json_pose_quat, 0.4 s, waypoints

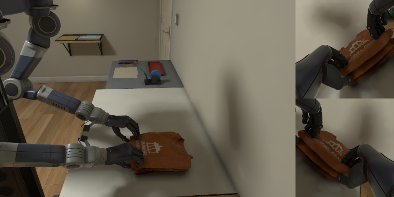R 409 -125 61, 50 15 -85, 82 24 52, 32, tips 16 23 124, 21 69 125, 4 69 125, -13 67 122, -28 70 109. L 408 18 61, 51 -13 -85, -83 21 -53, 30, tips 14 -24 125, 21 -68 125, 4 -68 126, -13 -68 121, -28 -70 109. Base. Camera 397 -733 661, 10 88 -47, 99 -11 0
{"right": {"position": [0.409, -0.125, 0.061], "rotation": [0.162, 0.577, 0.770, 0.219], "gripper": 0.032, "thumb": [0.016, 0.023, 0.124], "index": [0.021, 0.069, 0.125], "middle": [0.004, 0.069, 0.125], "ring": [-0.013, 0.067, 0.122], "little": [-0.028, 0.070, 0.109]}, "left": {"position": [0.408, 0.018, 0.061], "rotation": [0.167, -0.591, 0.759, -0.216], "gripper": 0.030, "thumb": [0.014, -0.024, 0.125], "index": [0.021, -0.068, 0.125], "middle": [0.004, -0.068, 0.126], "ring": [-0.013, -0.068, 0.121], "little": [-0.028, -0.070, 0.109]}, "base": [0.000, 0.000, 0.000]}

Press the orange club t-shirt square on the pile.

{"right": {"position": [0.407, -0.124, 0.063], "gripper": 0.047, "thumb": [0.015, 0.016, 0.125], "index": [0.021, 0.077, 0.126], "middle": [0.004, 0.077, 0.125], "ring": [-0.013, 0.078, 0.122], "little": [-0.028, 0.080, 0.109]}, "left": {"position": [0.406, 0.018, 0.063], "rotation": [0.166, -0.591, 0.759, -0.216], "gripper": 0.047, "thumb": [0.015, -0.016, 0.125], "index": [0.021, -0.077, 0.125], "middle": [0.004, -0.077, 0.126], "ring": [-0.013, -0.078, 0.121], "little": [-0.028, -0.080, 0.109]}}
